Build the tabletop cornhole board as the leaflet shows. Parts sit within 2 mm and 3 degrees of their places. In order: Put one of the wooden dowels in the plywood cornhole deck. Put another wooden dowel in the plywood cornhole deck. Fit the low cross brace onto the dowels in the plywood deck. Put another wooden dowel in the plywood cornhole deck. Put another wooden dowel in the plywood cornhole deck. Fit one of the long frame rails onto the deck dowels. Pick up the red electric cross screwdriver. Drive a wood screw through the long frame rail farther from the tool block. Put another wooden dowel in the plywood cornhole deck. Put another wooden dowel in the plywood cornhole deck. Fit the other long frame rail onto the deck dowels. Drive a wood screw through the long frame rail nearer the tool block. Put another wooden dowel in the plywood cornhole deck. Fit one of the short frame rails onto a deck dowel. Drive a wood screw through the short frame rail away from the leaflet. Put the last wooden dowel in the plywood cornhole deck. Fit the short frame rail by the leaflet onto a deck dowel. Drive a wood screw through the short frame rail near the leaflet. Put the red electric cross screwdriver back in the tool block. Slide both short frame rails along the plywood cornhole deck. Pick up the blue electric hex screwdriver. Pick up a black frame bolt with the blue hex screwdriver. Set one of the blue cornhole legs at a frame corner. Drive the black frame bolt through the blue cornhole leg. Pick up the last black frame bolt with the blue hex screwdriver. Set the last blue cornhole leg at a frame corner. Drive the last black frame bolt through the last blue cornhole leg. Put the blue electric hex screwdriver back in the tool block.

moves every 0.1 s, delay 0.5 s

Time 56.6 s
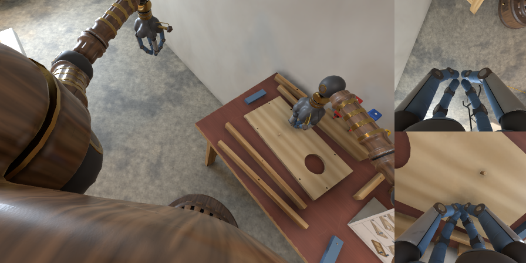C563 R625709364500600500473500596003t500489679i508502677m497511680r493497676e641628261 L446674455500600500543500410013t500517679i517500679m500483679r483500679e404611360

Ri500499501
Rr499500501
hold
Rt500503500i497500500m500497500r501500501
R500500499t500505500i494500500m500495500r505500500
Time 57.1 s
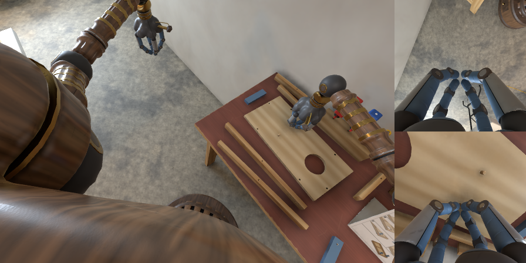C563 R624707363500600500473500596012t500484679i516501678m500516679r485500678e642626260 L445674455500600500543500410013t500517679i517500679m500483679r483500679e403611359

Rt500505500
R500501499t500505500i494500500m500495500r506500500
R500503499t500506499i493500499m500494499r506500499
R500503498t500506499m500493499r507500499
R501503498t500506497i491500495m500492496r508500496
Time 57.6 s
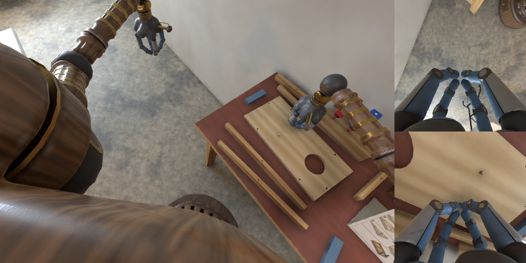C563 R624707363500600500473500596010t500485679i515500679m500515679r485500679e642626260 L445674455500600500543500410013t500517679i517500679m500483679r483500679e403611359

R501506499r508500495
R501509499t500508495i489501493m500489493r511500493
R501512499i490499495m500493496r508500496
R500515499i489499494m500492495r508499496
R500515499t500509495i487499493m500489494r511500494
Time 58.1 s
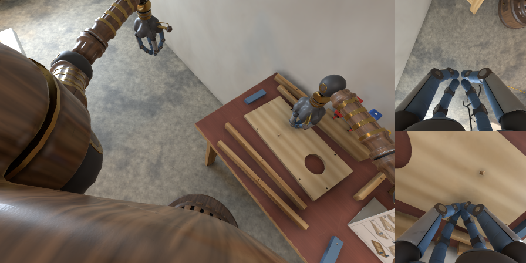C563 R624708363500600500473500596003t500489681i511500681m500512681r488500681e642627260 L445674455500600500543500410013t500517679i517500679m500483679r483500679e403611359

hold
hold
R501499500t500505498i493500497m500494497r506500497
R502484501500501500500t500501500i499500500m500501500r500500501e505492504
R506473508501505500500t500499500i501500500r498500500
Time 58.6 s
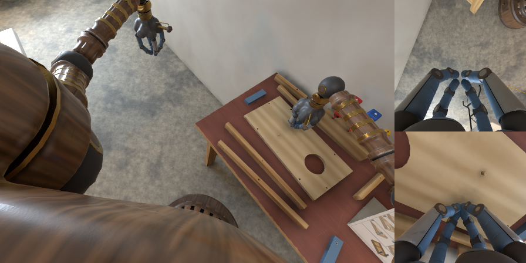C563 R625710364500600500473500596000t500490680i510500680m500509679r490500679e642628261 L446674455501600500543500410013t500517679i517500679m500483679r483500679e404612360

R511469515502509499500t500496500i504500500m500504500r496500500
R514475522503513498500t500490500i508500498m500508499r492500498
R519481527503516496500t500488499i512500498m500513499r488500499
R521485529503518496500t500484500i516500499m500517500r484500500e494486526
R522486530504518496500t500486499i516500501m500516501r484500501e494484526
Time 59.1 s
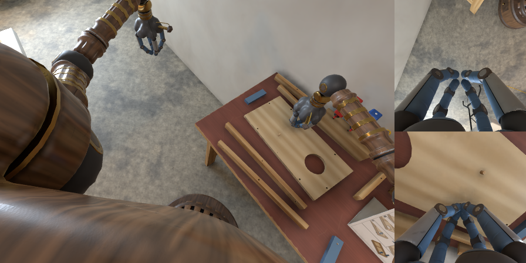C563 R625705364500600500475500597001t500490680i510500680m500510679r490500680e643625261 L445674455500600500543500410013t500517679i517500679m500483679r483500679e403611359

R521486529505517496500i511500501
R518488525504516497500t500496499
R513497517503511498500
R508506509502505498500
R503507503
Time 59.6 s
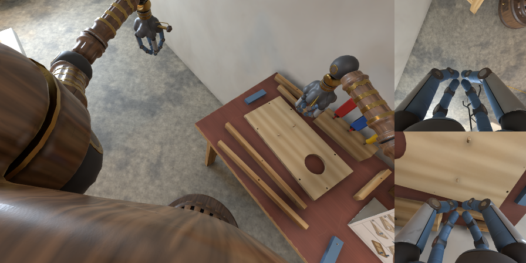C563 R637693380507600504507495600037t500471680i527500679m500528679r473500679e641617273 L445674455500600500543500410013t500517679i517500679m500483679r483500679e403611359

hold
hold
hold
R501500498
hold
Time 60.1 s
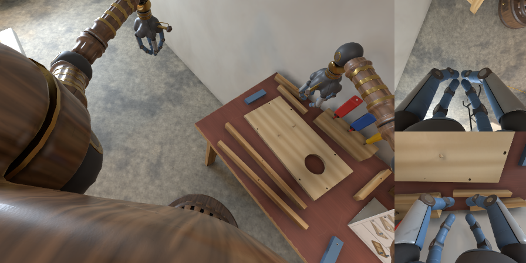C563 R643692389511599506524491597046t500467679i533500679m500533679r467500679e637615280 L445674455500600500543500410013t500517679i517500679m500483679r483500679e403611359

hold
hold
R500511498
R501523497
R501531497
R501532498e489508506
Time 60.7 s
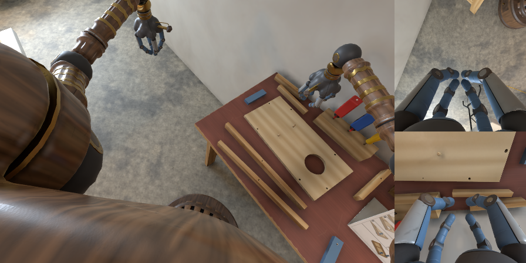C563 R643693389512599507524490597046t500467679i533500679m500533679r467500679e638615279 L445674455500600500543500410013t500517679i517500679m500483679r483500679e403611359

R500528498e490506506
R500520499
R500515498
R500512498
R500507499
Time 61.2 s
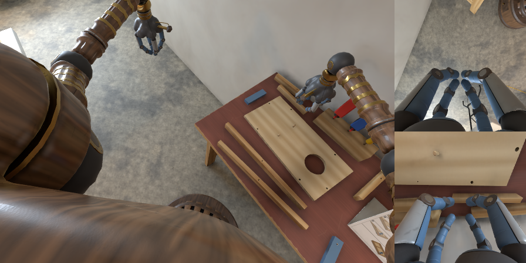C563 R643706389512599506524491597046t500467679i533500679m500533679r467500679e634619280 L445674455500600500543500410013t500517679i517500679m500483679r483500679e403611359

R500502499
hold
hold
Rt500505501i494500500m500494500r506500500
Rt500505501
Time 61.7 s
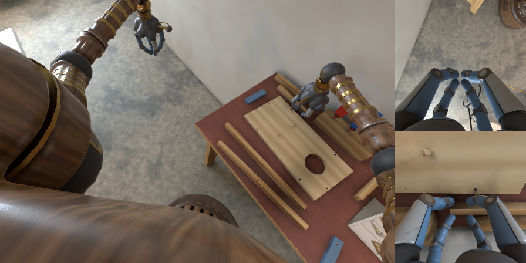C563 R643714389512599507524491597046t500467679i533500679m500533679r467500679e631622281 L445674455500600500543500410013t500517679i517500679m500483679r483500679e403611359

Rt500505500i494500500m500494500r506500500
Rt500507499i493500499m500494499r506500499
Rt500506499i494500499m500494499r506500499
Rt500506500i499500500m500497500r501500500
Rt500503498i495501497m501494497r506499497
Rt500506496i489501494m501489494r512499494
